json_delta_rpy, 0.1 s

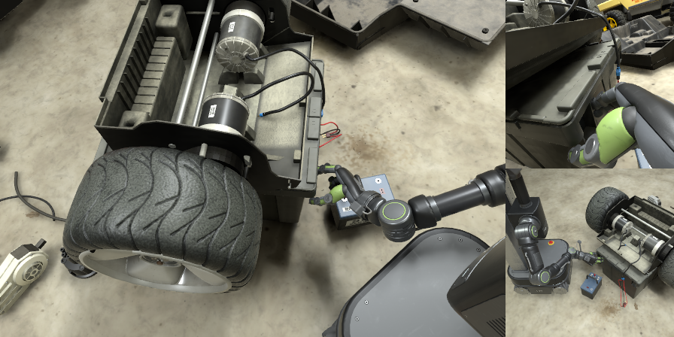R 448 -13 256, 61 59 -53, 69 -72 0, 60, tips 16 12 113, 25 88 113, 7 89 115, -12 46 63, -26 44 58. Camera 172 295 1119, 42 -23 -88, -63 -77 -10

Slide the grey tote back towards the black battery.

{"arm": {"position": {"x": -8.1, "y": -1.5, "z": 6.4}, "grip": 0.70}}
